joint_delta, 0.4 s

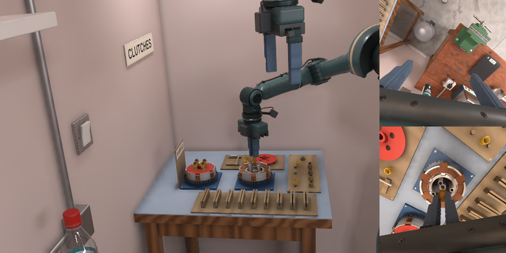R joints 19 70 -30 102 70 -85 -1, 389 -427 108, 0 0 -100, -39 92 0, 9. L joints 139 22 -127 58 -45 103 -154, 516 213 537, 0 0 -100, 0 100 0, 110. Torso joints 500. Base. Camera 823 1022 724, -14 -94 -31, -98 18 -9

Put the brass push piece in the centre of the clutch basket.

R474496496491487545495491 B500500500
